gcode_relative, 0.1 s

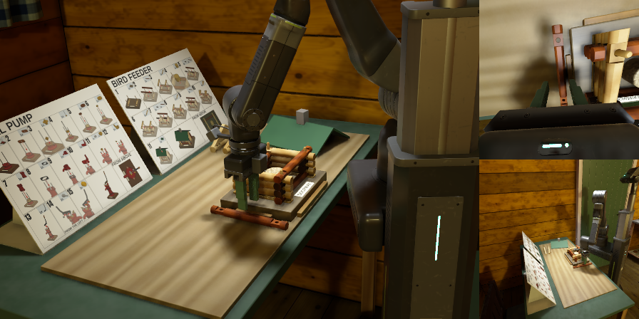R 15 364 70, 0 0 -100, 89 -45 0, 40. Base. Camera -1163 256 669, 92 10 -39, 8 -100 -6

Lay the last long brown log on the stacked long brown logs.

G91 G1 X0.2 Y-0.6 Z-4.3 A0.0 B0.0 C0.3 S40.1
